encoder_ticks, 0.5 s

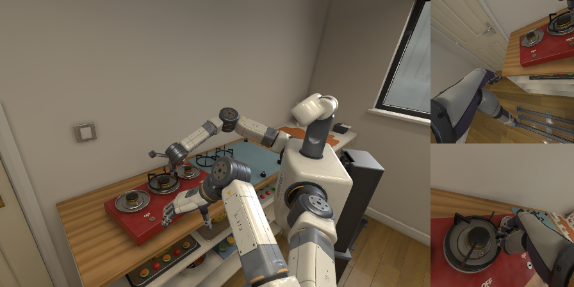R joints 106 10 -115 77 77 -101 135, 632 -115 151, 11 -8 -99, 32 -94 12, 0, tips 15 40 123, 24 54 126, 6 53 125, -11 43 56, -22 42 50. L joints 102 82 -67 136 87 -91 53, 400 300 291, 0 0 -100, -100 0 0, 96, tips 15 12 123, 21 -106 124, 4 -106 125, -13 -107 122, -28 -104 102. Torso joints 693. Base. Camera 255 729 754, 18 -89 -42, -97 -22 6
3255,2159,740,2929,2924,901,3589,0,15,40,123,24,54,126,6,53,125,-11,43,56,-22,42,50,3212,2980,1288,3591,3034,1007,2652,96,15,12,123,21,-106,124,4,-106,125,-13,-107,122,-28,-104,102,693,0,0,2048

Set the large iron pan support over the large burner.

3242,2147,729,2924,2911,899,3591,0,24,91,83,15,22,105,4,25,105,-11,44,55,-22,42,50,3212,2981,1288,3593,3035,1007,2653,96,15,12,123,21,-106,124,4,-106,125,-13,-107,122,-28,-104,102,693,0,0,2048
